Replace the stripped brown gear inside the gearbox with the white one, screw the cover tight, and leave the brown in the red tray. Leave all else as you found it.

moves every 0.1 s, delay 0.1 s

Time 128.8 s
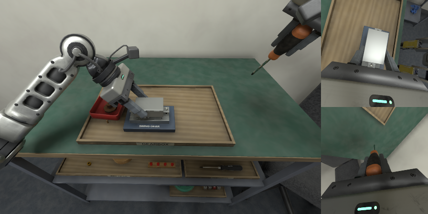C545 R573533334509587549431470566029e618507260 L487574322559581498498500400055e406567285 E503546

hold
L500501500
L500503499500501500500
L500504499
L500505500
L500506501
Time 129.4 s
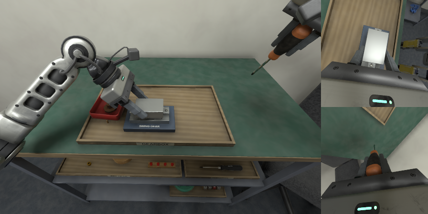C545 R573533334509587549431470566029e618507260 L487575321559581498497500400055e406568285 E503546

L500508500
hold
hold
L500501500
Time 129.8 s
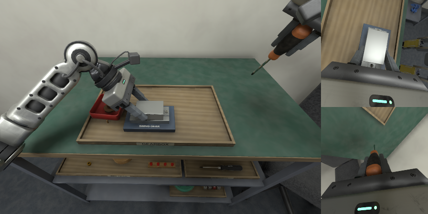C545 R573533334509587549431470566029e618507260 L487577322559581498497500400055e406568284 E503546

L500501500500500500500
L500501500500500500520
hold
hold
hold
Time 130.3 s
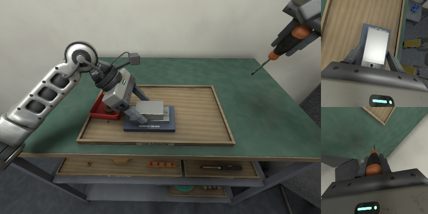C545 R573533334509587549431470566029e618507260 L487577322559581498497500400075e406568284 E503546

R498499499500499499500 L499498500
R488498497498495498500 L493490500
R476496495495489496500 L485481501
R463494493491483495500 L476474501500499500500
R455493491489479494500e476481526 L469471500500498499500
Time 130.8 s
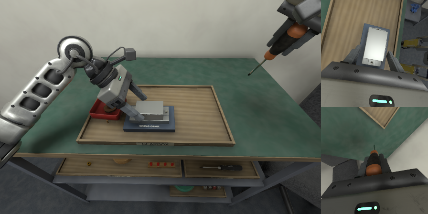C545 R567532332507589545423476559029e614504265 L483572322559581498497500400075e402565284 E503546

R450493490488478493500e470479529 L460476498500496498500
R447494490488477493500e465480530 L454483497500494497500e470493475
R446495491488477494500 L450489497500493497500
R447496491489477495500 L450491497500493497500
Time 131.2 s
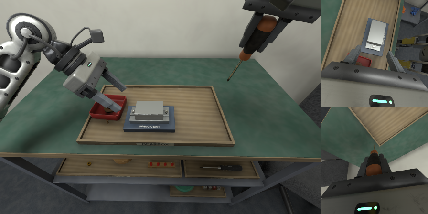C545 R545530328504595530406493533029e600496278 L466563321561579503504500400075e390561275 E503546

R449498490489477496500 L453491497500494497500
R449499490489477497500 L458492497500494497500
R448500490490477499500 L468494498500495498500
R449501491490477499500e457497518 L478496499500497499500
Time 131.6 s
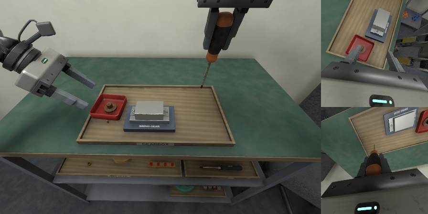C545 R526529325502599517400502504029e587494286 L448559320564576508513500401075e381557264 E503546

R454503492491479499500e460499515 L489498500500499499500
R462506494493483499500e465502512 L495499500
R476512496495489500500e479506509
R489517499497493500500
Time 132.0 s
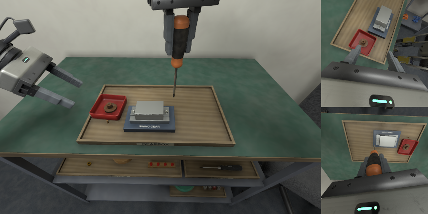C545 R505531321501600503404502472029e568494294 L442558320565575510515500401075e379555259 E503546

R497519501498496501500
R499519501499498501500
R500512501
R501505500
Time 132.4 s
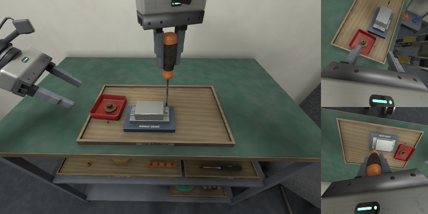C545 R503538321500600500406500467029e569498295 L442558320565575510515500401075e378555259 E503546

hold
hold
R500500500
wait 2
R500502500500520500500
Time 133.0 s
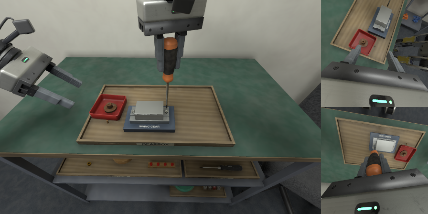C545 R503540321500600500406500467029e569498295 L442558320565575510515500401075e378555259 E503546

R499505500500540500500
R499506500500549500500
R500506500500546500500e500492496
R500506500500529500500
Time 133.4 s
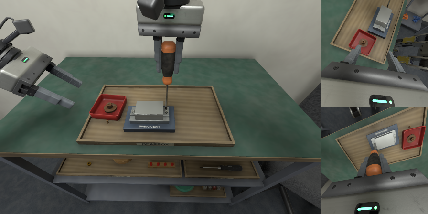C545 R503542321500600500404500528029e569496294 L442558320565575510515500401075e378555260 E503546

R500506500
R500506500
R500505500500503500500
R500505500500515500500
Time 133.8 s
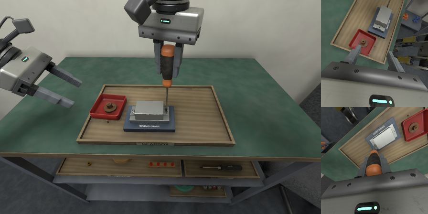C545 R503543321500600501407500538029e569496294 L442558320565575510515500401075e378555260 E503546

R500505500499529500500
R500505501499543500500
R500505500500553500500
R500505500500557500500e499488494
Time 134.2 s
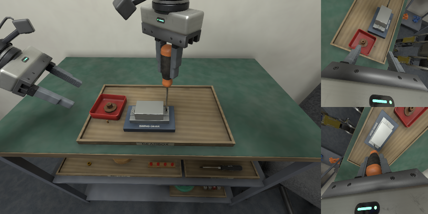C545 R503543322500600500444500583029e569493293 L442558320565575510515500401075e378555260 E503546

R500505500500558500500e498487493
R500505500500559500500e498488494
R500505500500559500500e498489494
R500505500500559500500e497488493
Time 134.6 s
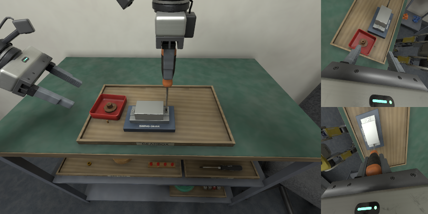C545 R503544322500600500526500597029e568488290 L442558320565575510515500401075e378555260 E503546

R500505500500555500500e497489493
R500505500500535500500
R500505500500513500500
hold
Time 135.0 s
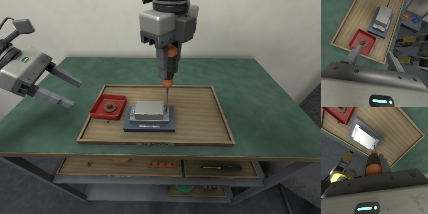C545 R503544322500600500571500571029e567484288 L442558320565575510515500401075e378555260 E503546

hold
R500505500500524500500
R500505500500548500500
R500505500500559500500e493486490
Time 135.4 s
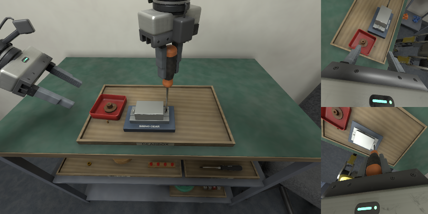C545 R503544321500600500585500552029e566483288 L442558320565575510515500401075e378555260 E503546

R500505500500560500500e491485489
R500505500500560500500e490485489
R499505500500559500500
R499504500500559499500
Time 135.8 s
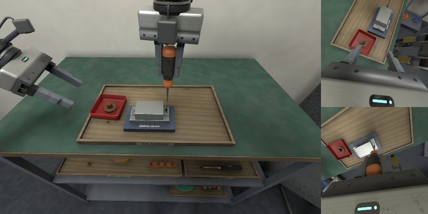C545 R503544321500600500595500469029e563477283 L442558320565575510515500401075e378555260 E503546

R499504500500556499500
R500503500500536500500
hold
R500503500500502500500
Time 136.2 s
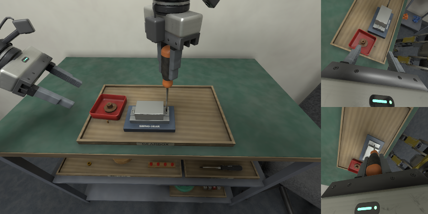C545 R503544321500600500557500418029e559472279 L442558320565575510515500401075e379555260 E503546

hold
hold
R500499500
R500495500500496500500
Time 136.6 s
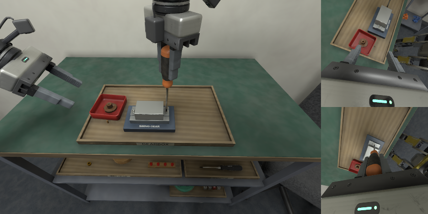C545 R503544321500600500557500418029e559472279 L442558320565575510515500401075e378555260 E503546

R501495500500475500500
R501497500500453500500
R500500500499443500500
R500500501500442500500e509513511
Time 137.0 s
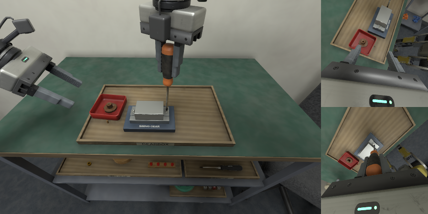C545 R503542321500600500587500451029e561474281 L442558320565575510515500401075e378555260 E503546

R500500500500441500500
R500500500500440500500
R500500501500440500500
R500500501500441500500e506513509
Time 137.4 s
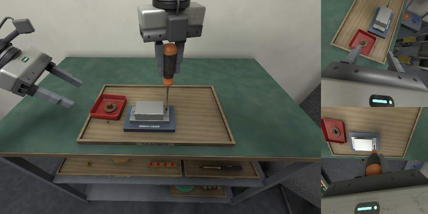C545 R503543321500600500594499535029e565481286 L442558320565575510515500401075e378555260 E503546

R500500500499441500500
R500500500499441500500
R500500501500441500500
R500500500500440500500e503511506
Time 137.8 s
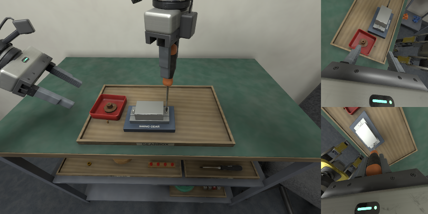C545 R503543322500600500523500597029e568489290 L442558320565575510515500401075e378555259 E503546

R499500500500440500500
R499500500499441500500
R500500500499441500500
R500500500500440500500e501510505
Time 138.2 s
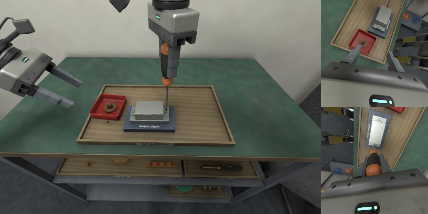C545 R503543322501600500450500586029e569492293 L442558320565575510515500401075e378555259 E503546

R499500500500440500500
R499500499500441500500
R500500499499441500500
R500500500499440500500e499509504
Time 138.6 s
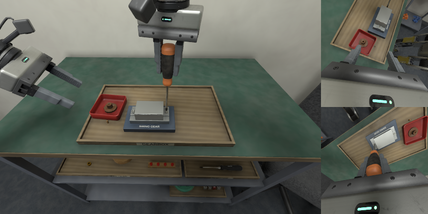C545 R503543321500600500401500517029e569497295 L442558320565575510515500401075e379555259 E503546

R500500500500440500500
R499501499500444500500
R500504499500465500500
R500507500500491500500
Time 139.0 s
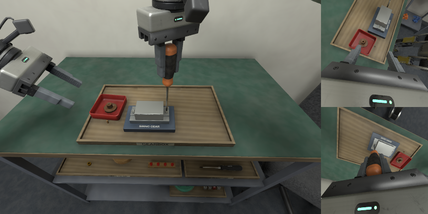C545 R503543321500600500422500438029e569502297 L442558320565575510515500401075e378555260 E503546

R500506501500522500500
R500504500500546500500
R500504501500558500500e500490496
R500504501500560500500e500488495
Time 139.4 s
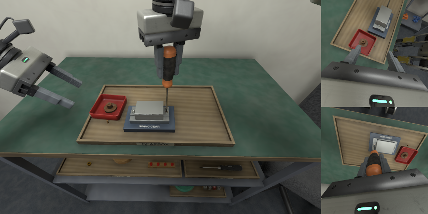C545 R503544321500600501403500475029e569502297 L442558320565575510515500401075e378555260 E503546

R501504501500561500500e500490496
R501504500500561500500e500491496
R501504500500561500500e500490495
R500504500500561500500e499489495
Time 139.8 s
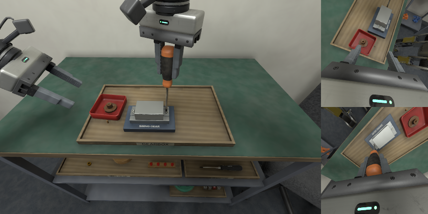C545 R503544322500600500418500558029e569496295 L442558320565575510515500401075e378555260 E503546

R500504500500561500500e498489495
R500504500500561500500e498489495
R501504500500561500500e498488494
R501504500500560500500e497488494
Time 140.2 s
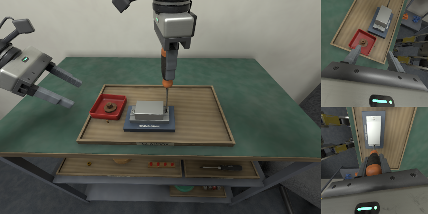C545 R503544322500600500492500600029e569492292 L442558320565575510515500401075e378555260 E503546

R500504500500560500500e497488493
R500504500500561500500e495487493
R500504500500561500500e495487492
R500504500500561500500e494486492
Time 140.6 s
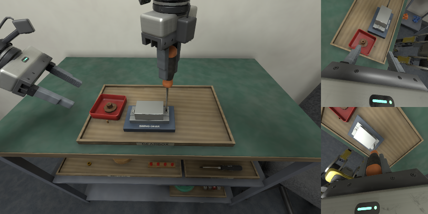C545 R503544321500600500578500562029e567485288 L442558320565575510515500401075e378555260 E503546

R500504500500561500500e493486491
R500504500500561500500e492486491
R500504500500561500500e491486490
R500504500500561500500e489485489
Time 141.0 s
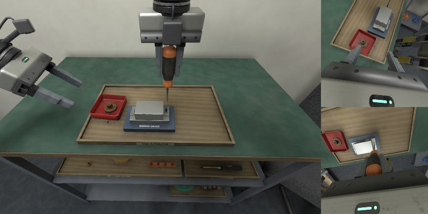C545 R503544321500600500600500491029e565480285 L442558320565575510515500401075e378555260 E503546

R500504500500561499500
R500504500500557499500
R500504500500537500500
hold
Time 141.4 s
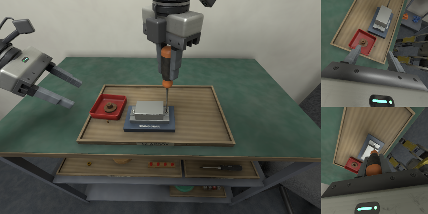C545 R503544321500600500559500419029e560473280 L442558320565575510515500401075e379555260 E503546

hold
hold
R500499500
R500495500499497500500
R500495500499477500500
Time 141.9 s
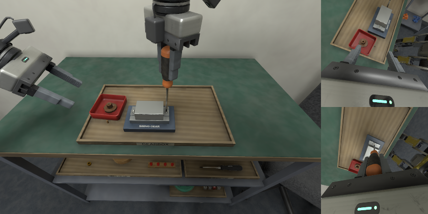C545 R503544321500600500558500418029e560473279 L442558320565575510515500401075e378555259 E503546

R501497501500454500500
R501499501500443500500
R501500500500441500500
R500500500500441500500e508513509
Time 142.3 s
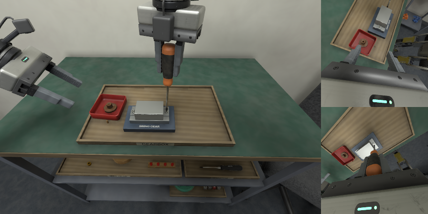C545 R503543321501600500596499471029e563477283 L442558320565575510515500401075e378555260 E503546

R500500500500441500500
R500500501500441500500
R500500501499440500500
R500500500499440500500e505513508
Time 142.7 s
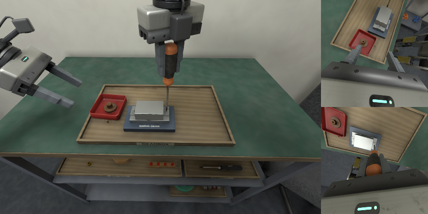C545 R503542321501600500584499554029e566483287 L442558320565575510515500401075e378555260 E503546

R500500500500441500500
R500500500500441501500
R500500500499441500500
R499500500499440500500e501511506
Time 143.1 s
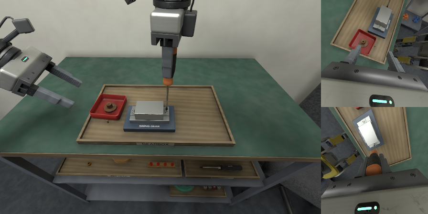C545 R503542321500600500513500599029e569489291 L442558320565575510515500401075e378555260 E503546

R499500500500440500500
R499500500500441500500
R500500500500441500500
R499500500500440500500e500510505
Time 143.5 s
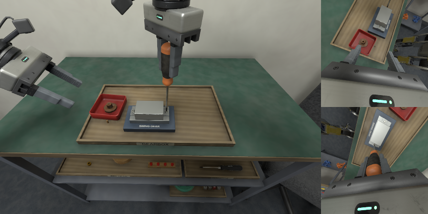C545 R503542322500600500432500574029e569494294 L442558320565575510515500401075e378555260 E503546

R500500500500440500500
R499500500499440500500
R500501500499441500500
R500500499500441500500e500507503
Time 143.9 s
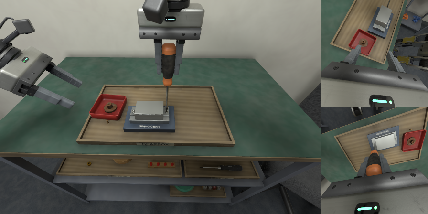C545 R503543322500600500400500495029e569499296 L442558320565575510515500401075e378555260 E503546

R500500499500444500500
R500504499500464500500
R500508500500491500500
R500506500500522500500
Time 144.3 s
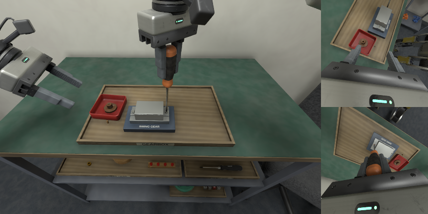C545 R503544321500600500422500438029e569503297 L442559320565575510515500401075e378555259 E503546

R500504501500546500500
R500504501500558500500
R500504501500561500500e500490496
R500504501500561500500e500488495
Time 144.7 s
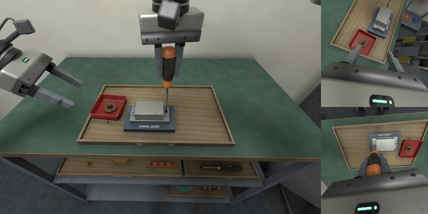C545 R503544321500600500400500507029e569500296 L442558320565575510515500401075e378555260 E503546

R501504501500561500500e500489495
R501504501500561500500e500490496
R501504500500561500500e500490496
R501504500500560500500e499489495
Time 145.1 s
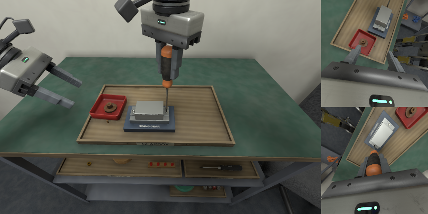C545 R503544322500600500433500574029e569496295 L442558320565575510515500401075e378555260 E503546

R501504500500560500500
R500504500500561500500
R500504500500561499500
R500504500500561499500e496487493
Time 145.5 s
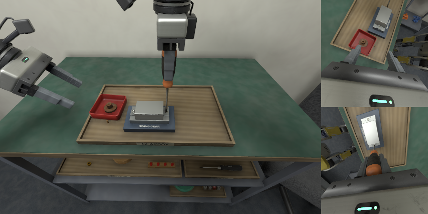C545 R503544322500600500524500597029e569490292 L442558320565575510515500401075e378555260 E503546

R501504500500561500500e496486492
R501504500500561500500e496486492
R500504500500561500500e495486492
R500504500500561500500e493486492
